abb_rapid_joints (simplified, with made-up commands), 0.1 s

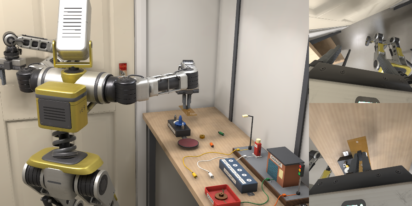R joints 91 43 -95 62 -87 86 -15, 560 -338 88, 0 0 -100, 56 -83 0, 11. L joints 99 -15 58 139 -122 -104 -131, 169 384 245, 0 0 -100, 0 -100 0, 110. Torso joints 360. Base. Camera -1456 -842 846, 89 30 -34, 32 -95 1
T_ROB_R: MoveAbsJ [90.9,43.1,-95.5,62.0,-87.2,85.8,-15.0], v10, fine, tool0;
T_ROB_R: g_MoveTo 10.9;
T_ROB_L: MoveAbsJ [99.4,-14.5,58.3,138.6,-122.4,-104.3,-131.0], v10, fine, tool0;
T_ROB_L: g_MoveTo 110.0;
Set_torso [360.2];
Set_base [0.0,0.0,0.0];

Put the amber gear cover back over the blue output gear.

T_ROB_R: MoveAbsJ [94.5,49.4,-94.7,74.3,-86.8,89.6,-9.0], v500, fine, tool0;
T_ROB_R: g_MoveTo 0.1;
Set_base [-0.1,0.0,0.0];
